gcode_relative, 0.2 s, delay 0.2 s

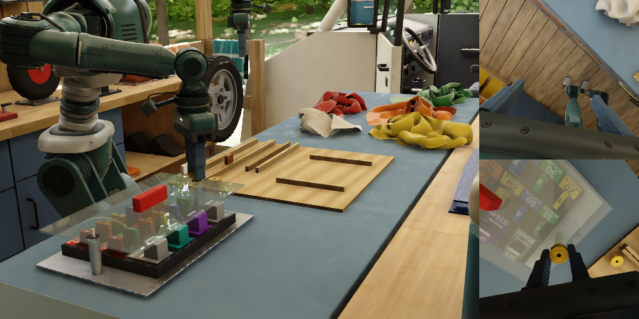R 337 -501 90, 0 0 -100, -44 90 0, 28. L 411 325 233, 0 0 -100, 0 -100 0, 110. Base. Camera 468 -1590 435, -4 96 -29, 100 3 -3

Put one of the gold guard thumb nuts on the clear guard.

T1 G91 G1 X-0.5 Y0.1 Z0.0 A0.0 B0.0 C-0.1 S43.3
